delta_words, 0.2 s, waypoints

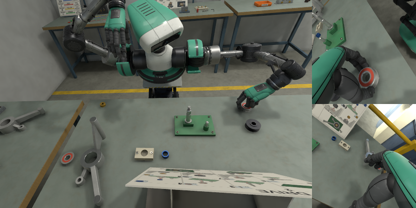R -144 259 610, 1 100 1, -7 1 -100, 96, tips 15 -12 123, 21 106 124, 4 106 125, -13 107 122, -28 104 102. L 382 555 530, 0 100 0, 100 0 2, 40, tips 15 -19 124, 24 -74 126, 6 -74 125, -9 -40 58, -21 -39 53. Base. Camera 573, -6 69 72, 100 9 0

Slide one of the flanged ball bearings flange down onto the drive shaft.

R right 0t500500500i500500500 L left 15 up 16 near 4 ccw 3 close 15t500485498i499509498m500508498r500499499l500499499
